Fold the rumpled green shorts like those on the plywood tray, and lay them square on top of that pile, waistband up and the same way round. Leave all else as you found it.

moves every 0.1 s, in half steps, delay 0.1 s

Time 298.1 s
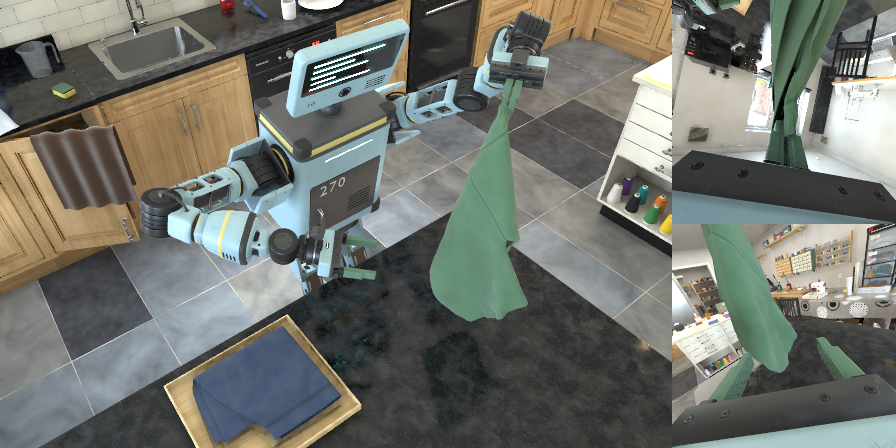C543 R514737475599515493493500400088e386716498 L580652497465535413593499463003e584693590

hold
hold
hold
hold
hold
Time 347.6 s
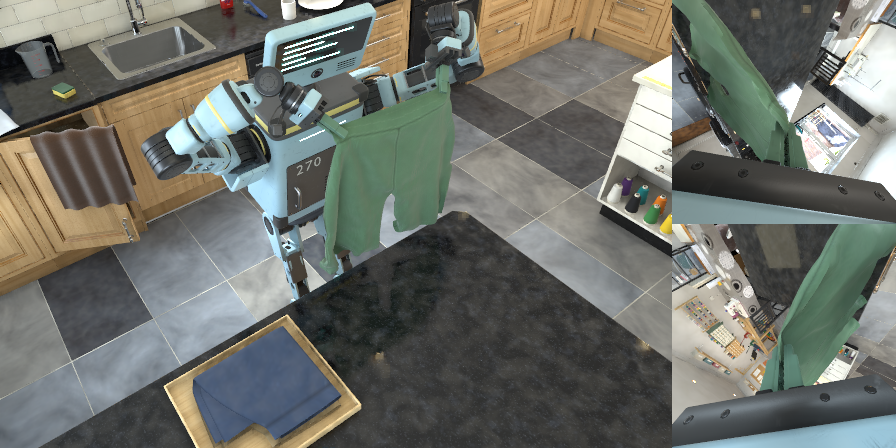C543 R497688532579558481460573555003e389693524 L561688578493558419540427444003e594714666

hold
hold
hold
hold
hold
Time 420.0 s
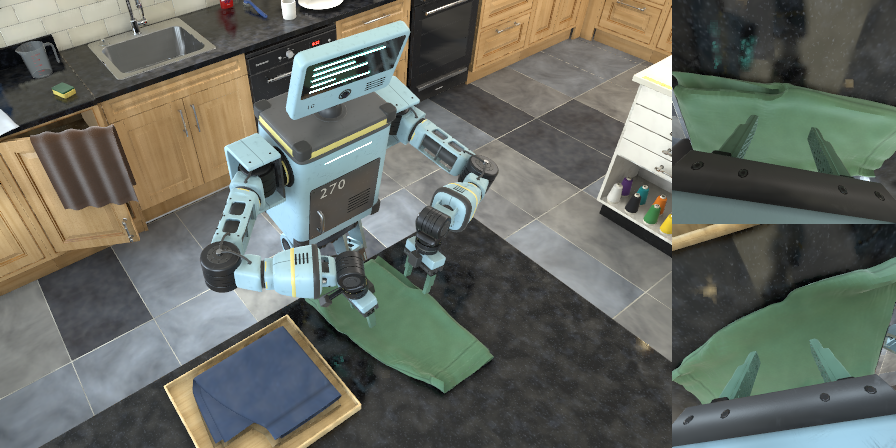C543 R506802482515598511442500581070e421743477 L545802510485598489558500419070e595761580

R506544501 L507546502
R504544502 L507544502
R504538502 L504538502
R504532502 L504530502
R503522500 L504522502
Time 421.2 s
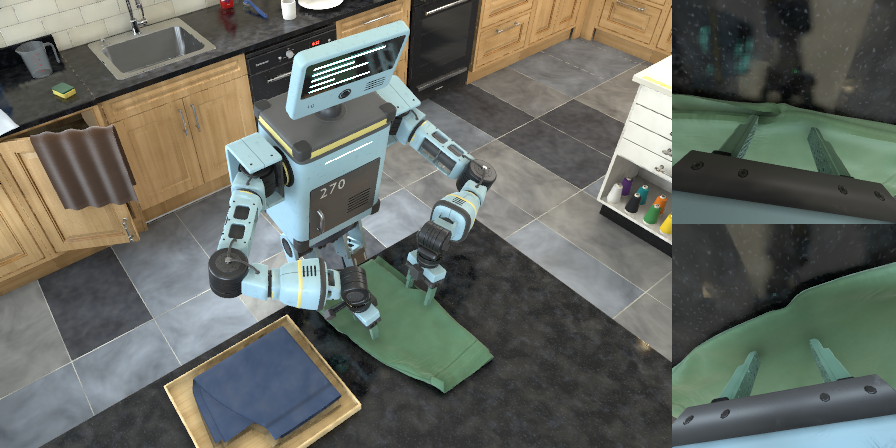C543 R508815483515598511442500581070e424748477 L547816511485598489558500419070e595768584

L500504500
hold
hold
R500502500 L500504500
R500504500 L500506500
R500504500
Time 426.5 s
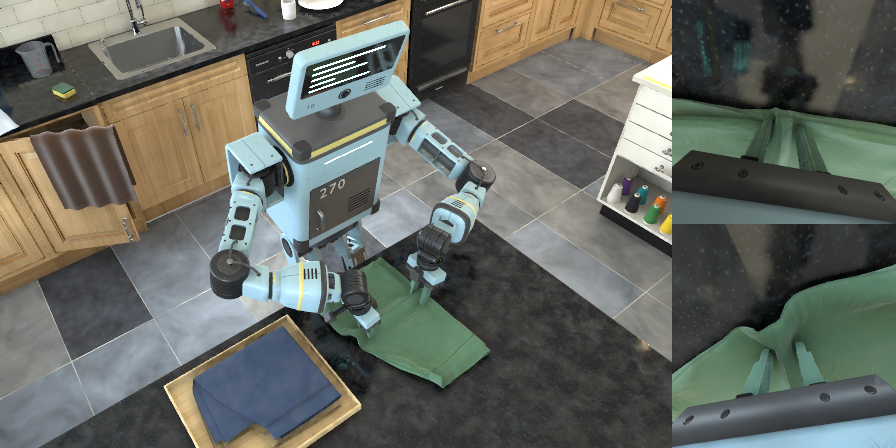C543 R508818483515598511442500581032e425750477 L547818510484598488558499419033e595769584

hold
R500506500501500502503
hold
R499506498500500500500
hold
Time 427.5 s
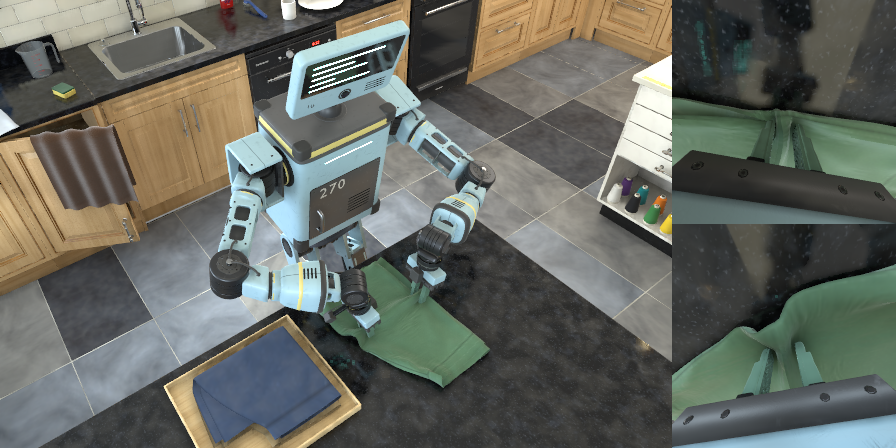C543 R508818483516598511441500581026e425750477 L547818510485598489558500419024e594769584

R499506498501500502490 L498506501500500500490
hold
hold
hold
hold
L501508502501500502503
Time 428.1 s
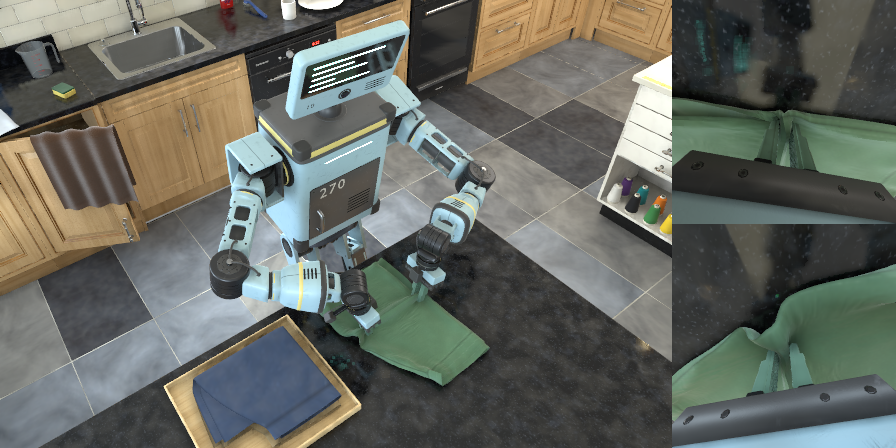C543 R508818483515598511441500581017e425750477 L547818510485598488558499419015e594769584

R500506500500500500492 L501508502501500502492
R500506500500500500492 L500506500502500499491
R499506498500500500494 L500506500502500499494
R499506498500500500495 L502508499500500500495
R499506498500500500495
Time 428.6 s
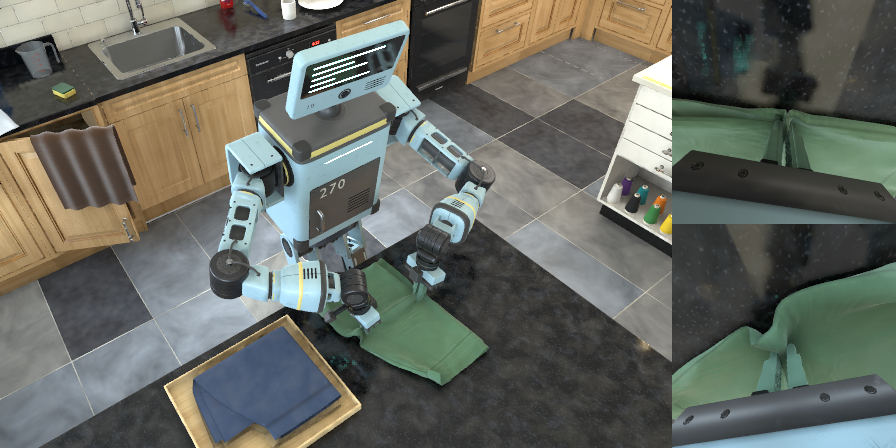C543 R508818483516598511441500581008e425750477 L547818511485598488558500419006e594769584

hold
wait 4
R498502497 L503502500
R498494497 L503494500
R499484498 L502484499
R499476498 L500476500
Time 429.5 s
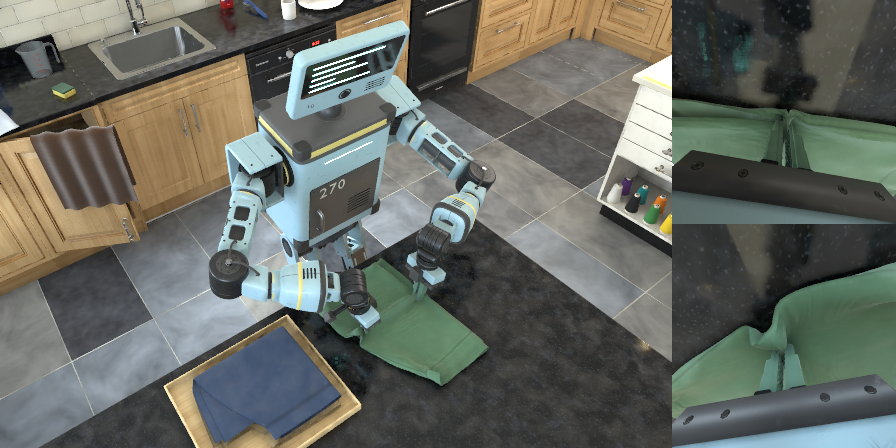C543 R508817483516598511441500581005e424749477 L547817511485598489558500419006e595768584

R497470500 L501470502
R497470500 L503468500
R499470498e502480499 L502470499
R499474498 L500474500
R499478498 L500478500
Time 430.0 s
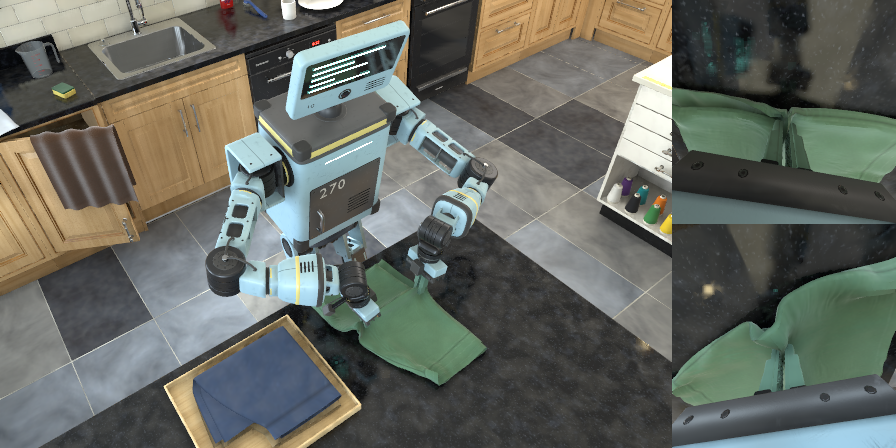C543 R508810483516598511441500581005e423746477 L547810511484598488558500419006e595765583

R500484500 L501484502
hold
hold
hold
hold
hold
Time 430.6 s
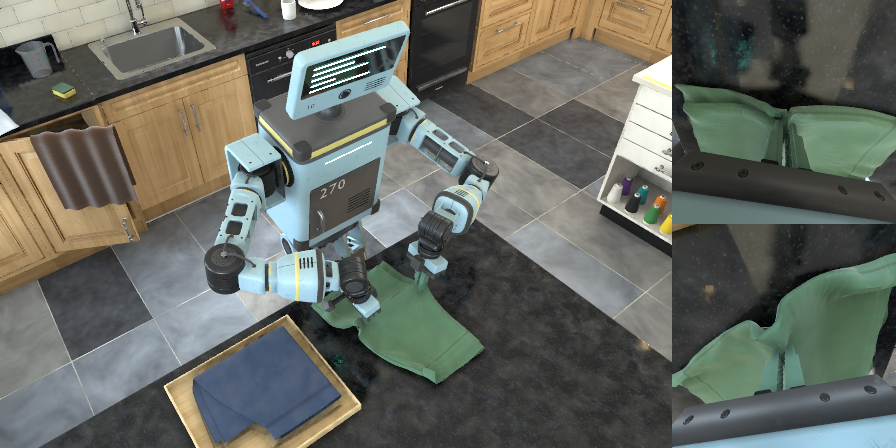C543 R508806483516598511441500581005e423744477 L547806511484598488558500419006e596763583

hold
hold
L500500500
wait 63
R497488500 L501488502
R497476500 L501476502
R499464498 L500464500
R499456498500500503500 L500456500
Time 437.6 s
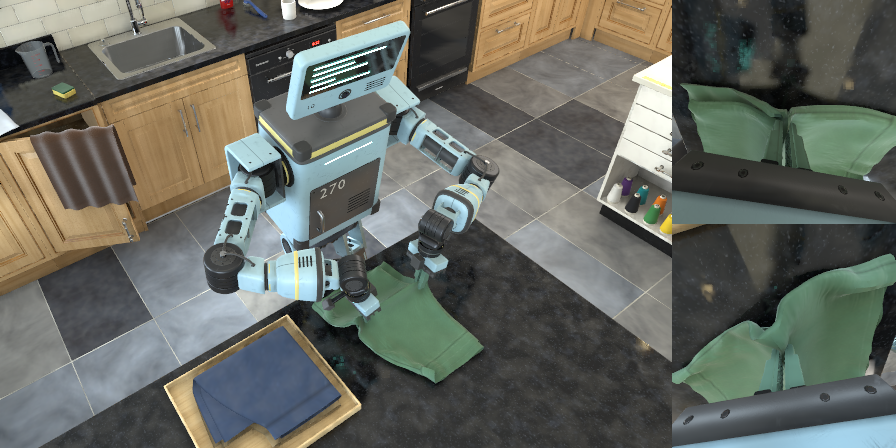C543 R508804483516598511441500581005e423743477 L547804511484598488558500419006e596762582

R500448500 L503448500
R500444500 L503444500
R498444501 L501444502502500499500
R497444500 L500442500
R499444498 L500442500
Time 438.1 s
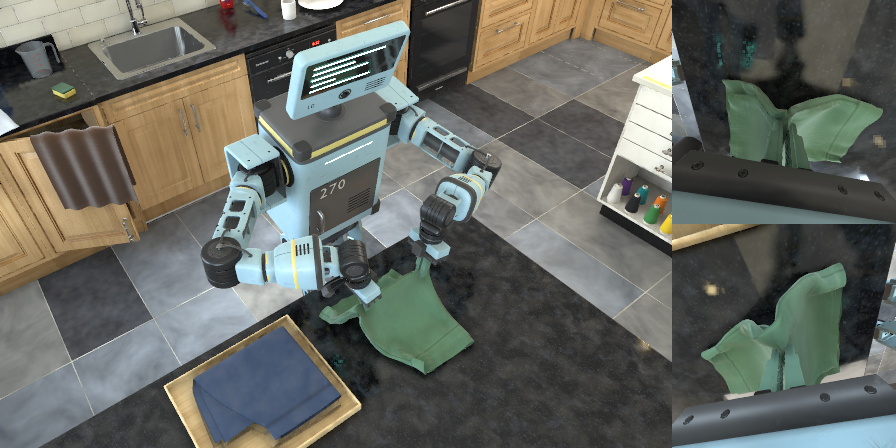C543 R508789483516598511441500581005e423737477 L547789511485598489558500419006e596753580

R499442498e504470502 L500444500
R499442498e504468502 L501444502
R499442498 L503442500
R500444497496502498500 L502444499496498498500
R502442496491502495500 L503442498492498493500
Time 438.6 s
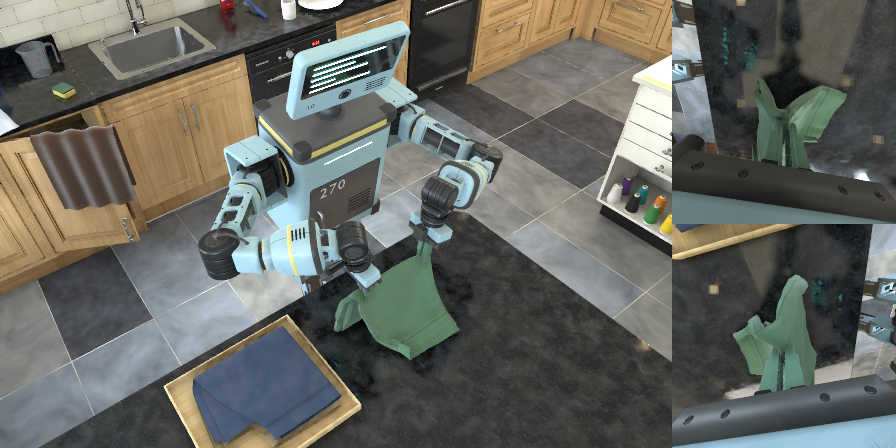C543 R508773483516598511442500581005e424730477 L547774510485598488558500419006e596745578

R502442496488500494500 L505444496491500492500e502446503
R502444493488500494500 L505442496488500491500e502444506
R504442492488502491500 L506442495488498491500
R504442492488502491500 L505442494490498493500
R504444492490502493500 L507442492490498493500
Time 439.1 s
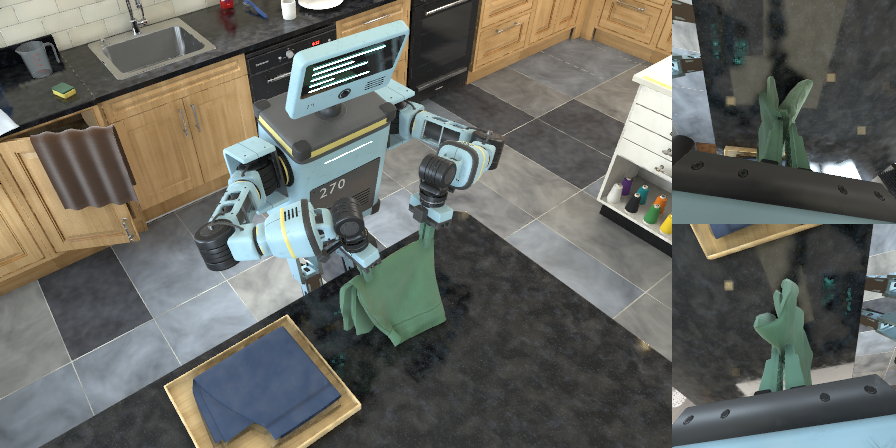C543 R509758481523597501443513581005e422723479 L548758509492597479559488420006e596733578

R504442492490502493500 L507442492488498491500
R504446492490502493500 L507446492488498491500
R504450492490502493500 L507450492491498492500e496458505
R505460494491500495500 L505460494492498493500e499456508
R504470495493500498500e501482504 L505470496e499466508
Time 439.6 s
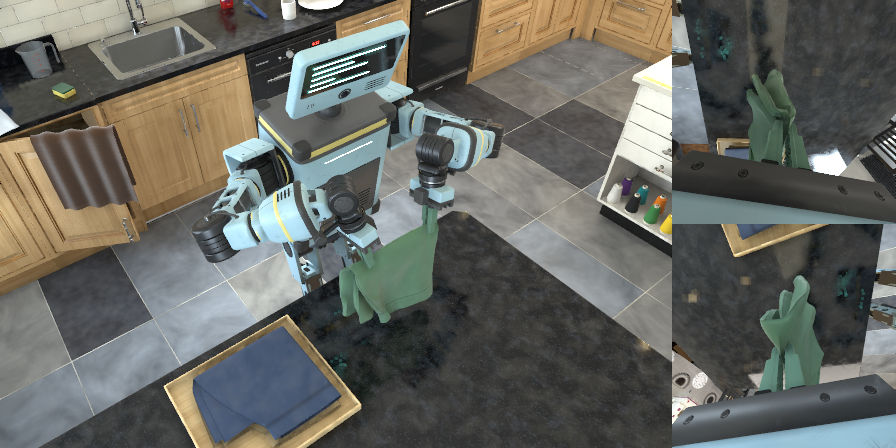C543 R510745480529595493445522581005e423719480 L549745508498596471559478422006e594725579

R500484497 L503484498496500498500e499482506
L502492499
hold
hold
hold
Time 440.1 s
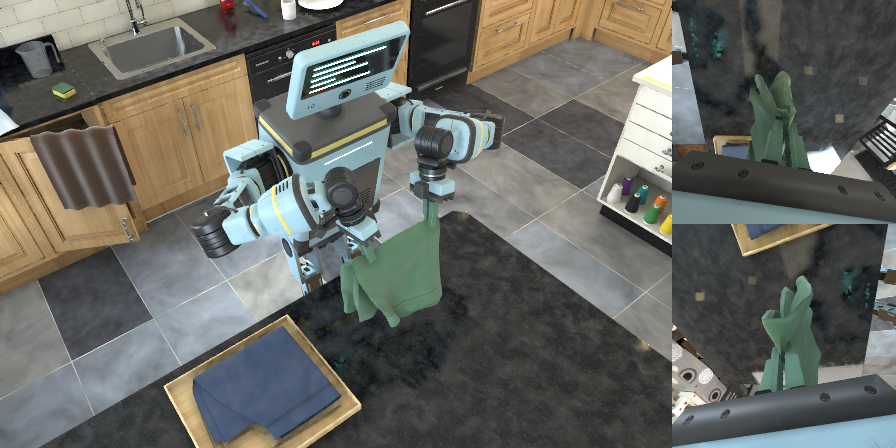C543 R511741479530595491445525580005e423717480 L549741507499595468558475423006e594720580

L501500502
hold
hold
hold
hold
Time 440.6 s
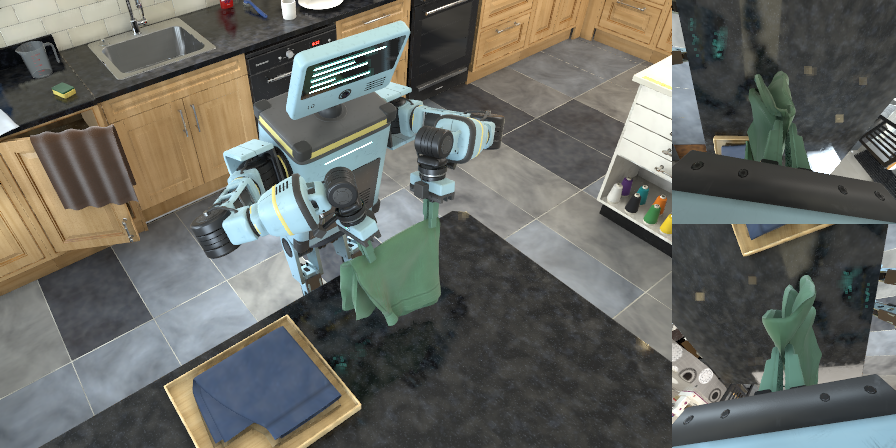C543 R511741479530595491445525580005e423717480 L549741507499595468558474423006e594721580

hold
hold
hold
hold
hold
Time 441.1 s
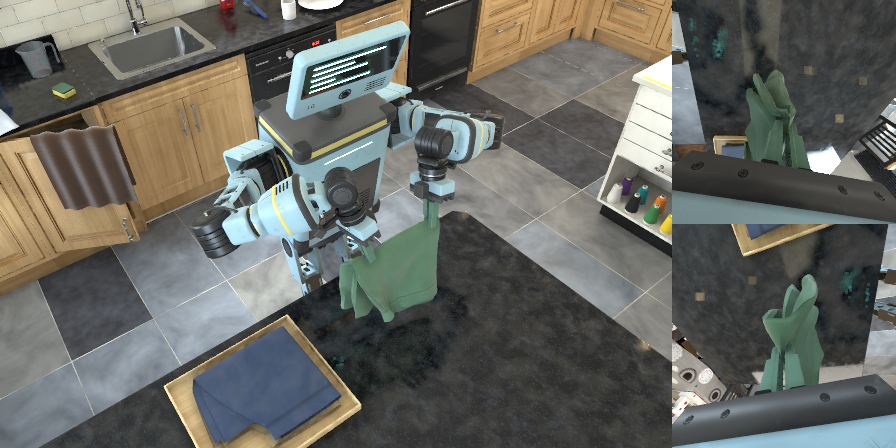C543 R511741479530595491445525580005e423717480 L549741507499595468558474423006e594721580

hold
hold
hold
hold
hold
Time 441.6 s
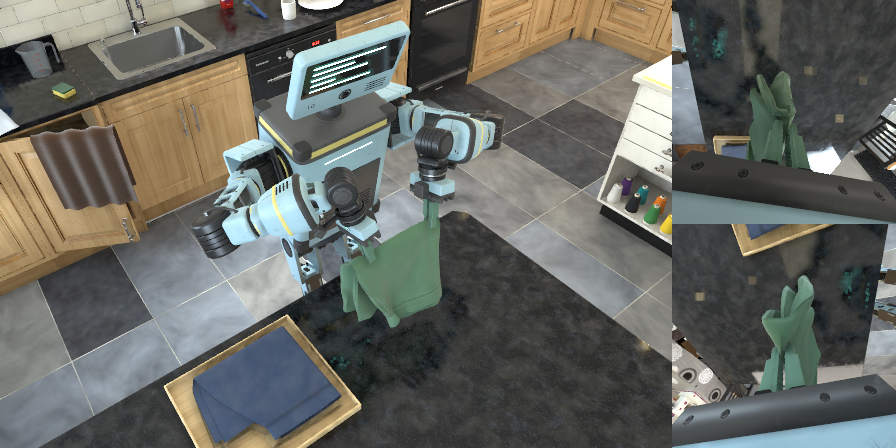C543 R511741479530595491445525580005e423717480 L549741507499595468558474423006e594721580

hold
hold
hold
hold
hold
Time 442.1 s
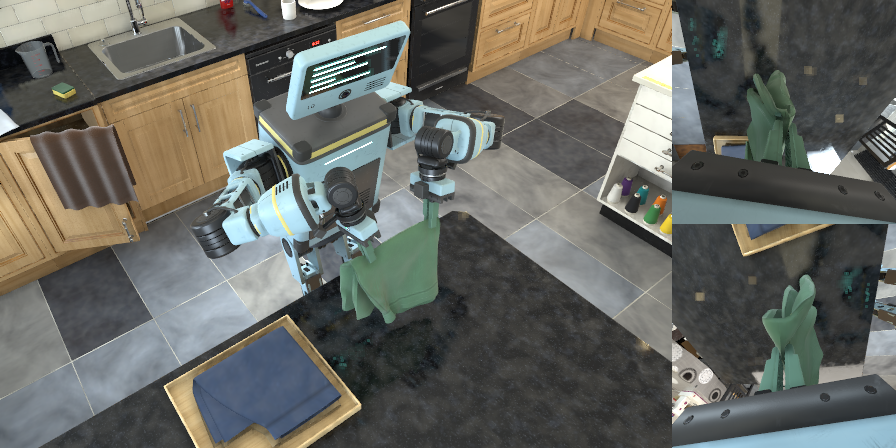C543 R511741479530595491445525580005e423717480 L549741507499595468558474423006e594721580

hold
hold
hold
hold
hold
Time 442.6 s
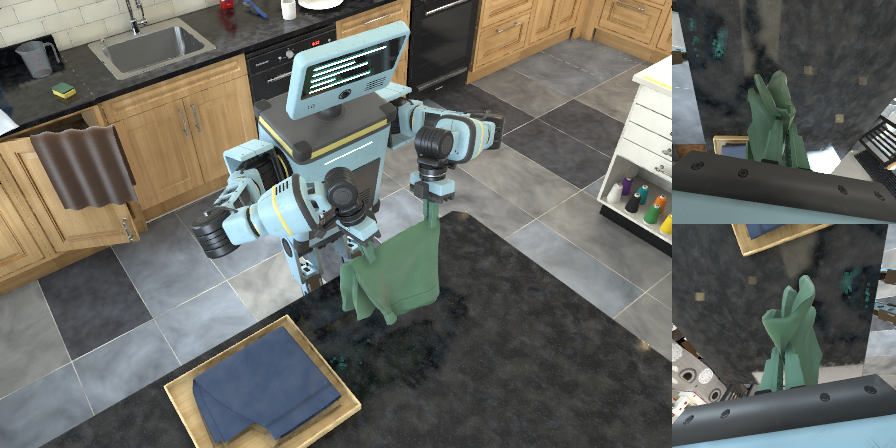C543 R511741479530595491445525580005e423717480 L549741507499595468558474423006e594721580

hold
hold
hold
hold
hold
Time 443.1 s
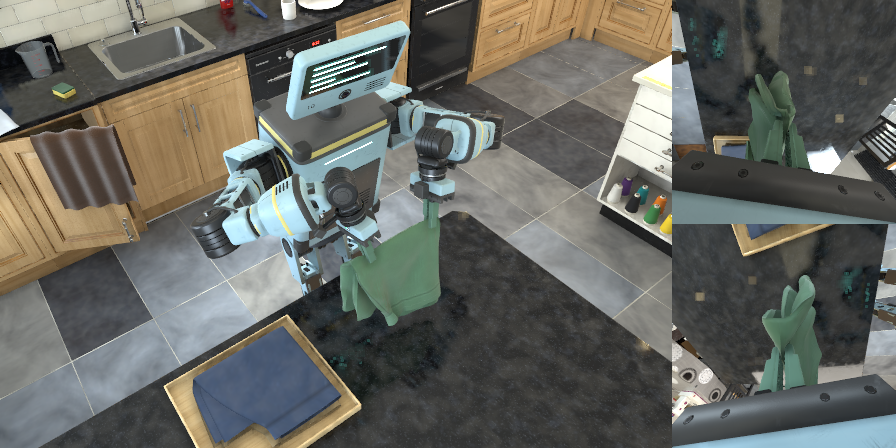C543 R511741479530595491445525580005e423717480 L549741507499595468558474423006e594721580

hold
hold
hold
hold
B499500500
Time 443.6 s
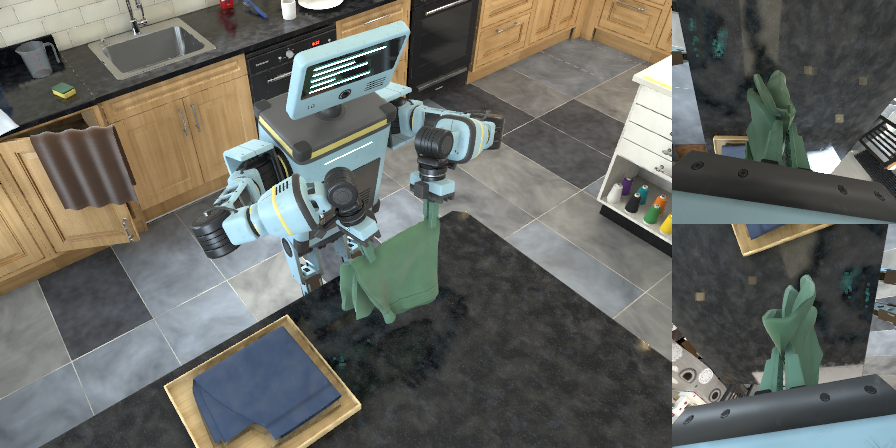C543 R511741479530595491445525580005e423717480 L549741507499595468558474423006e594721580

B490499499
B474498498
R494496505 B459498497
B450497497
B447497496
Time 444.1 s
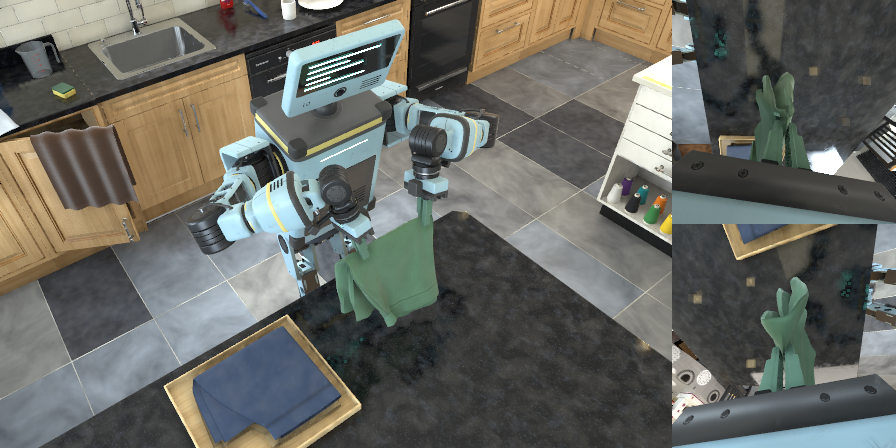C543 R502741488530595491446525580005e412717492 L541742515499595469558475422006e584721591

B452497497
B464498497
B481499499
B495499500
B501497500
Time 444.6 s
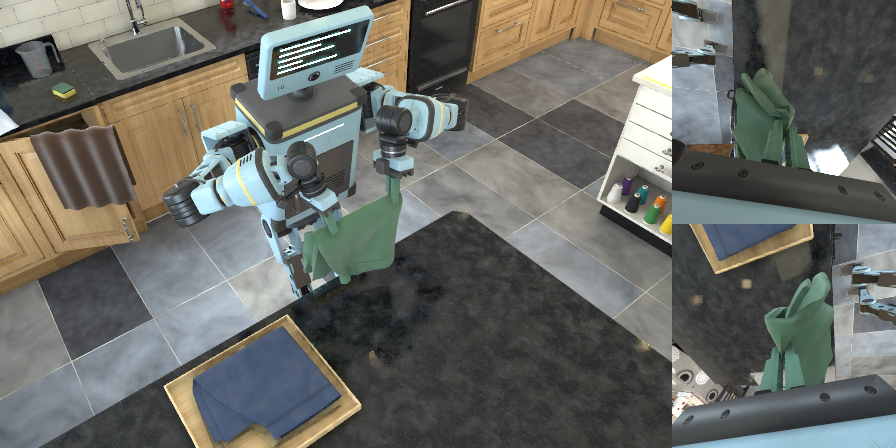C543 R488740504530595490447526581005e401717505 L527741531499595468557474422006e574721603

R504502492500500500500 B502495500
B501492500
B500489500
B499486500
B499484500
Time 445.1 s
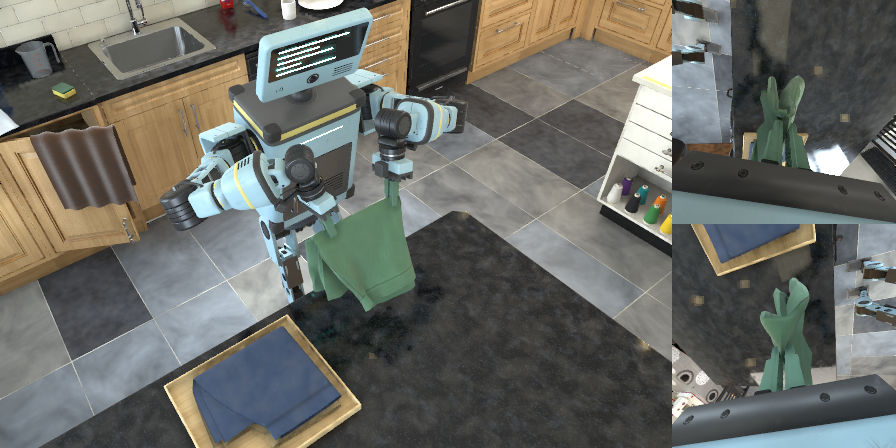C543 R486741500530595490447526581005e397717502 L525741528499595468557474422006e570721599

B499481500
B499478500
B499476500
B500474500
B500472500
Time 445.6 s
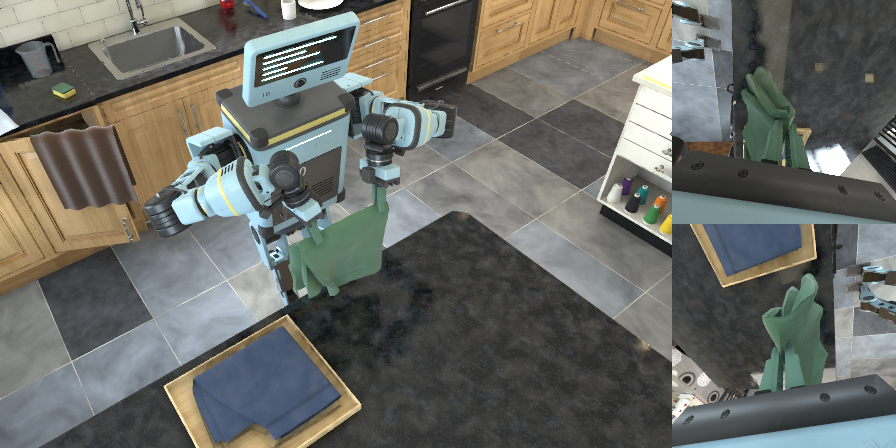C543 R476741494530595490447526581005e387717495 L515741521499595468557474422006e560721593

B500470500
B499469500
B499467500
B499465499
B499464499
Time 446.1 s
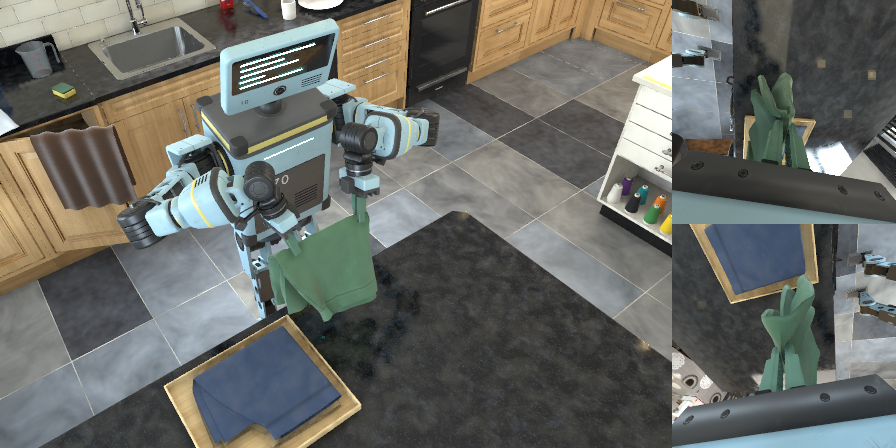C543 R462741484530595490447526581005e373717486 L501741512499595468557474422006e546721583

B500463500
B500462500
R500500500 B499461500
B499460500
B499460500
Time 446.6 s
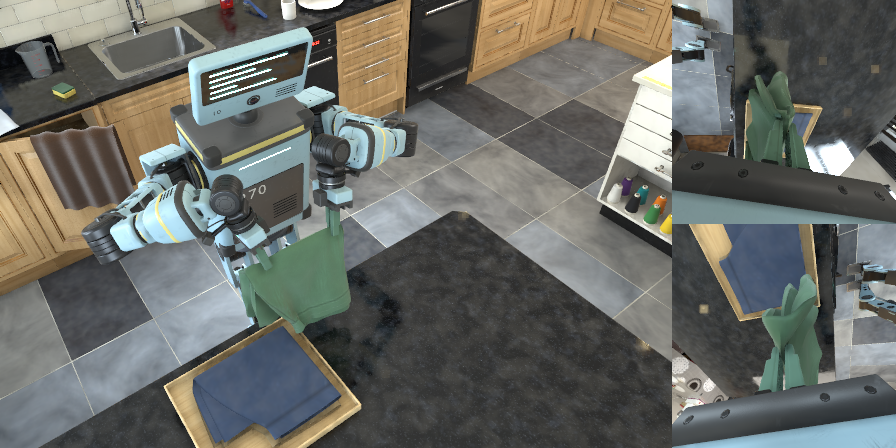C543 R445741472530595490447525581005e356717474 L485741500499595468557475422006e529721571

B500460500
B500460500
B499460500
B499460500
B499461500
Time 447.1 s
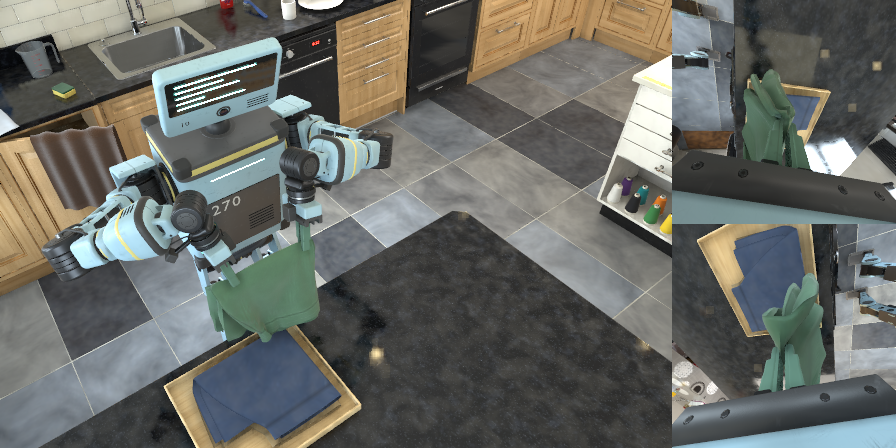C543 R427741460530595490447525581005e338717461 L467741487499595468557475422006e511721558

B499462500
B499463500
B500465500
B500466500
B500467500
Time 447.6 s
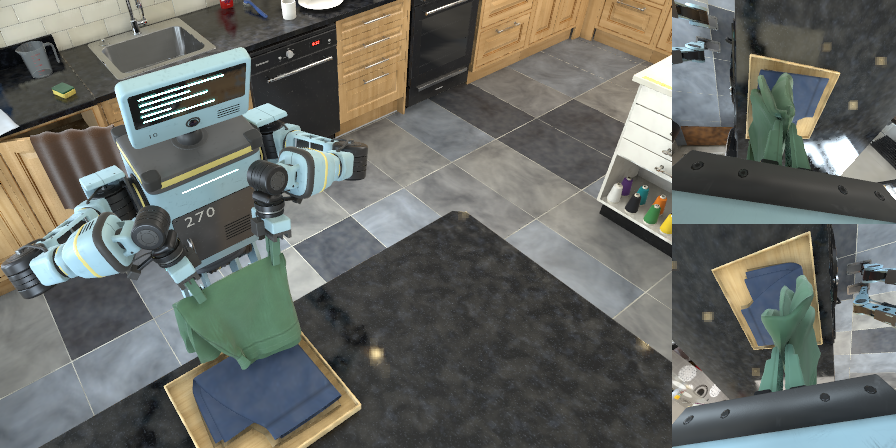C543 R411741449530595490447525581005e321717450 L450741476499595468557474422006e495721547

B499469500
B499471500
B499473500
B500475500
B500477500
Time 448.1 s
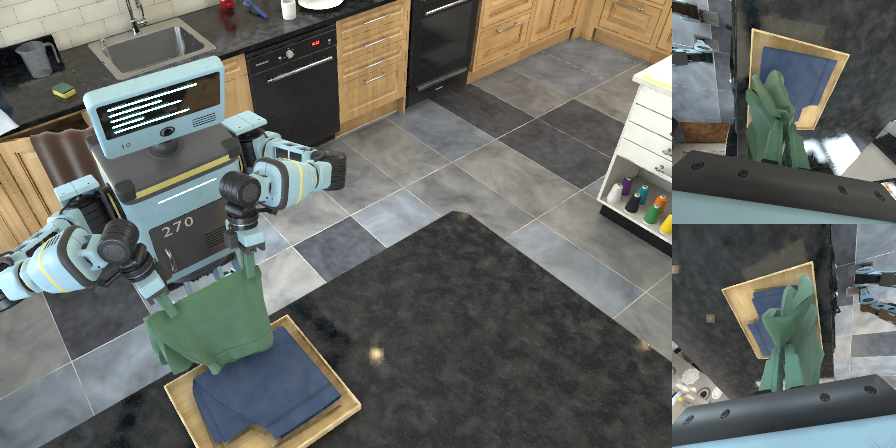C543 R397741440530595490447526581005e309717441 L437741467499595468557474422006e482721538

B500480500
B500482500
B500485500
B499487500
B499490500
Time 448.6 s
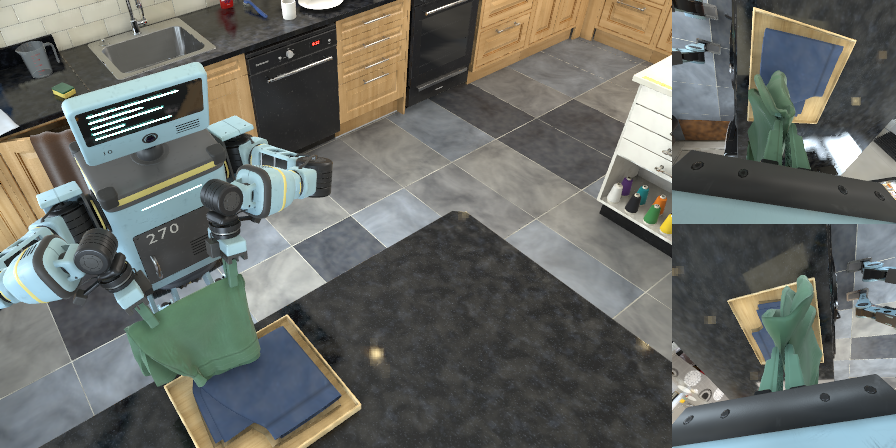C543 R389741434530595490447525581005e301717436 L429741461499595468557474422006e474721533

B500493500
B500496500
hold
hold
hold
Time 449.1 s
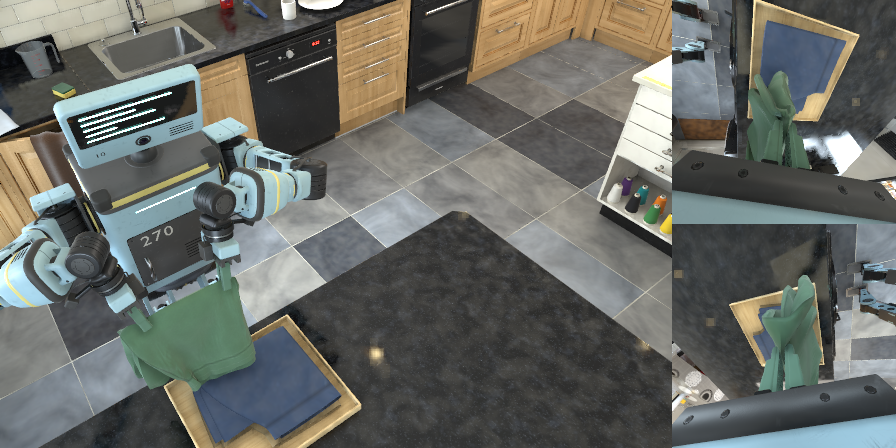C543 R387741432530595490447525581005e299717435 L426741459499595468557474422006e472721532

hold
hold
R500500500500500500500 L500500500
hold
hold
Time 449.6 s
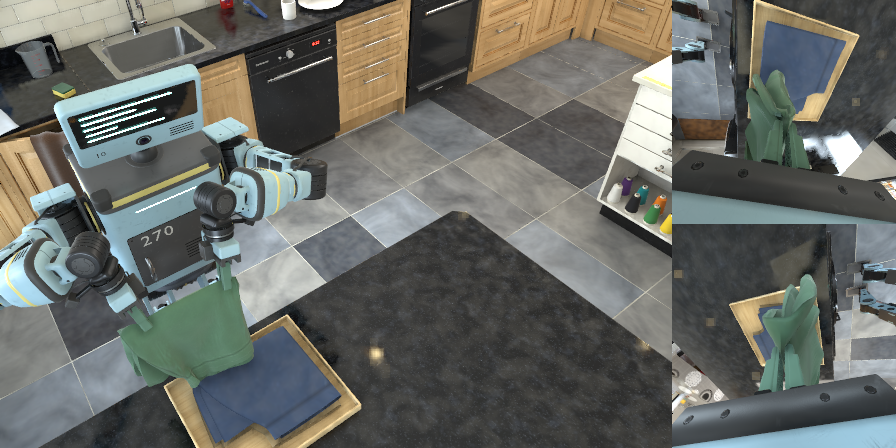C543 R387741432530595490447525581005e299717435 L426741460499595468557474422006e473721532

hold
hold
hold
hold
hold
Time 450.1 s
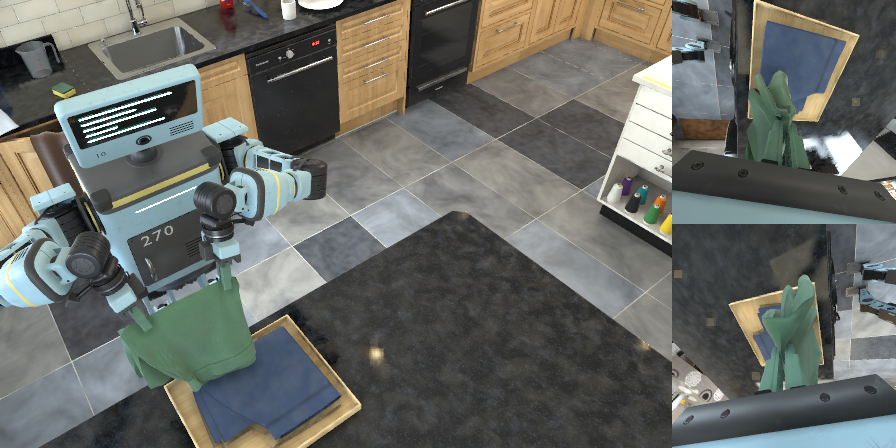C543 R387741432530595490447525581005e299717435 L426741460499595468557474422006e473721532

hold
hold
hold
hold
hold
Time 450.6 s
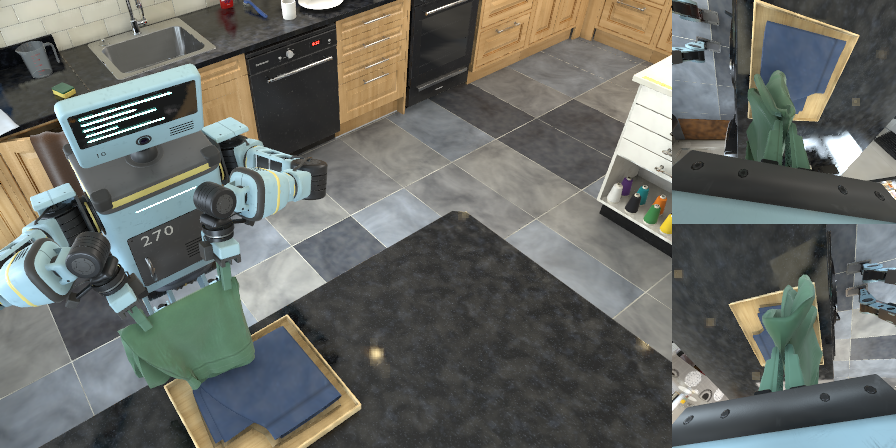C543 R387741432530595490447525581005e299717435 L426741460499595468557474422006e473721532

hold
hold
hold
hold
hold
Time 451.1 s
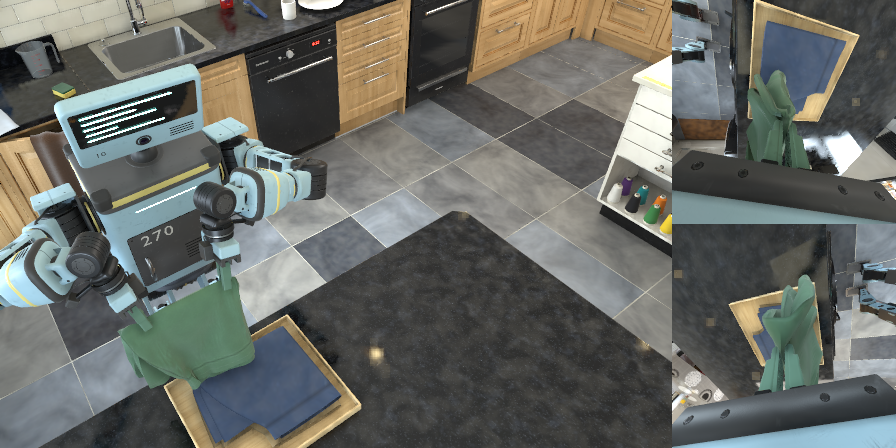C543 R387741432530595490447525581005e299717435 L426741460499595468557474422006e473721532

hold
hold
hold
hold
R512498496496500498500 L513496497496500498500
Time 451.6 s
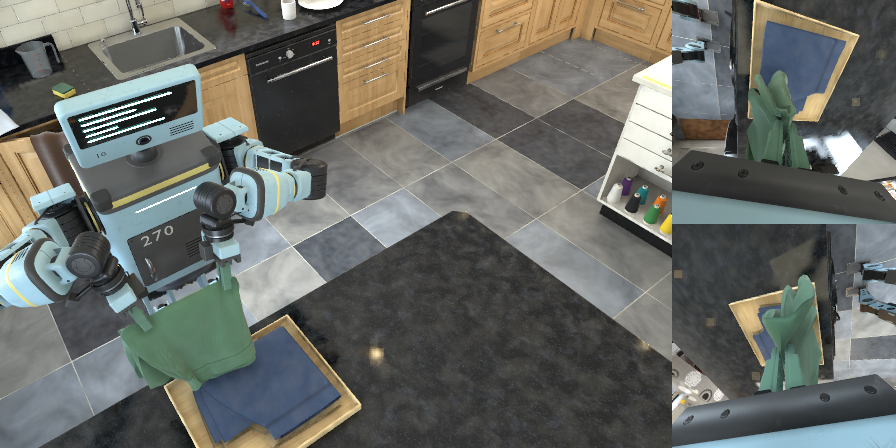C543 R387741432530595490447525581005e299717435 L426741460499595468557474422006e473721532

R527496492494500495500 L526494495494500495500
R541494488490498493500 L540494489490500493500
R551492484487498493500 L549492485487500490500
R558492480484498489500 L558492483486500488500
R561492478483498488500 L561490478483500488500
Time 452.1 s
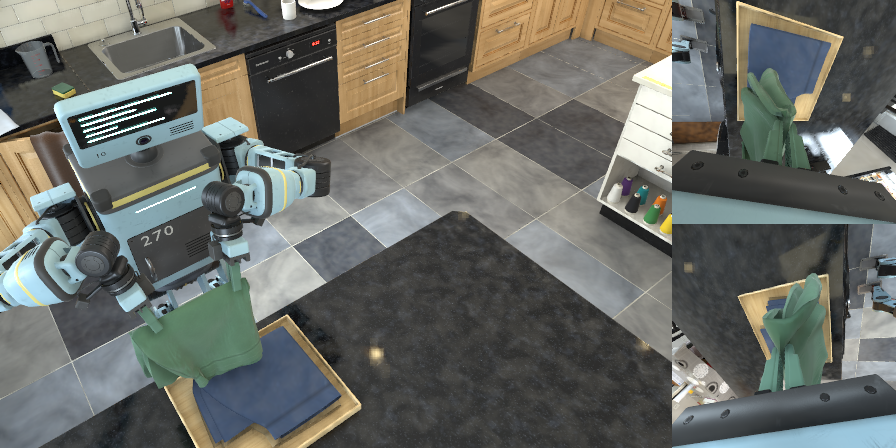C543 R397740429535592483447534578005e307716434 L436740457505592461555465424006e476721536

R562490475483498488500 L560490476483498488500
R562490472483498488500 L559490475483498488500
R558492470482498486500 L558490473483500488500
R555494470482498486500 L556494472483500488500
R554494468483500488500 L552494470483500488500
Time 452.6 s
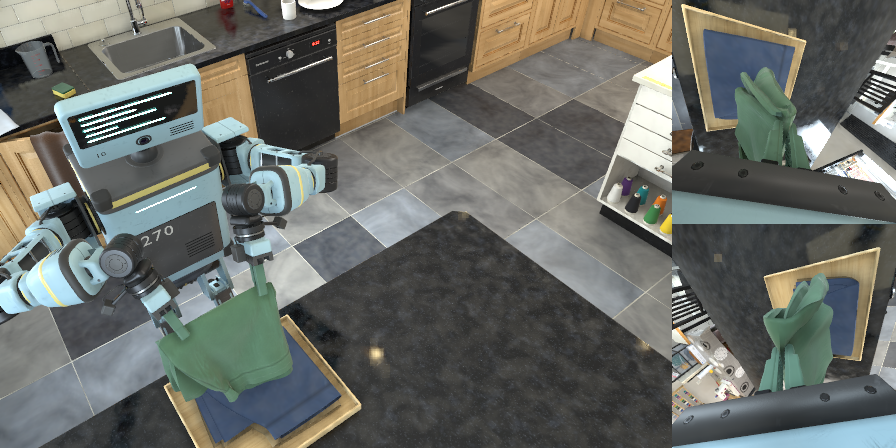C543 R412738423545585472450550571005e315716434 L450738451514585449551450430006e480722540

R553494467481498489500 L551494468483500488500
R550494464481498489500e525498503 L550492467483498488500
R548494463483498488500 L546494465483498488500
R543494461486498488500 L543496461486500488500
R541498458487500490500 L542498460487500490500
